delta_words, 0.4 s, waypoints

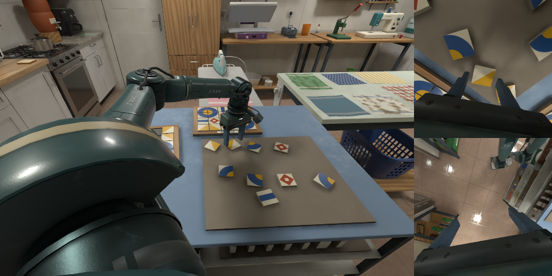R 437 166 -239, 0 100 0, -58 0 82, 110. L 103 457 577, -1 100 -1, -84 -2 -54, 60. Base. Head 55 38. Camera 1407, 0 61 79, 100 0 0

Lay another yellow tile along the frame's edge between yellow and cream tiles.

L down 15 tipaway 1 cw 1 B500500500 E500500
